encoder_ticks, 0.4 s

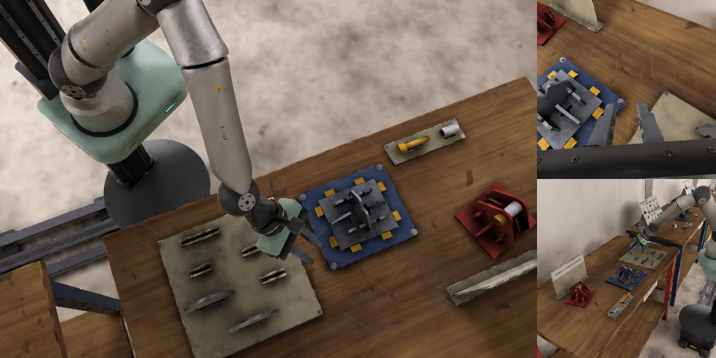R joints -36 37 -47 115 -66 -33 -109, 653 30 125, 69 16 -70, 23 -97 0, 28. Torso joints 530. Camera 693 -165 1045, -21 27 -94, 77 63 0
1635,2474,1517,3359,1296,1674,807,28,530

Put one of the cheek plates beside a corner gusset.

1823,2501,1518,3296,1113,1426,710,28,530
